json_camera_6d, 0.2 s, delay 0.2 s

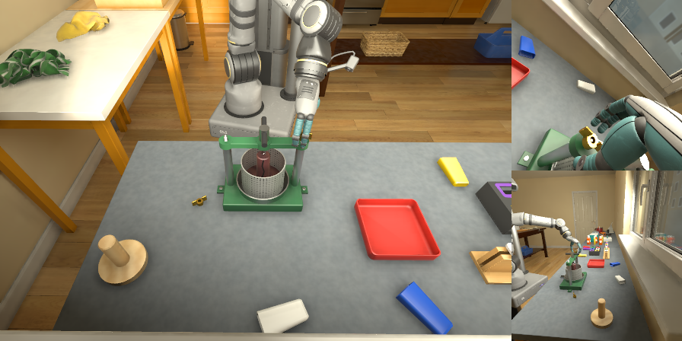R 103 -78 579, 0 67 74, -31 70 -64, 45, tips 13 10 105, 18 68 106, 3 68 105. Base. Camera 576, 0 -67 -74
{"arm": {"position": [0.103, -0.078, 0.579], "rotation": [0.951, 0.229, -0.207, -0.309, 0.705, -0.639], "gripper": 0.045, "thumb": [0.013, 0.010, 0.105], "index": [0.018, 0.068, 0.106], "middle": [0.003, 0.068, 0.105]}, "base": [0.000, 0.000, 0.000]}

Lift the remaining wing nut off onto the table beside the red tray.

{"arm": {"position": [0.103, -0.078, 0.579], "rotation": [0.948, 0.228, -0.220, -0.317, 0.706, -0.634], "gripper": 0.029, "thumb": [0.013, 0.018, 0.105], "index": [0.018, 0.057, 0.106], "middle": [0.004, 0.059, 0.105]}, "base": [0.000, 0.000, 0.000]}
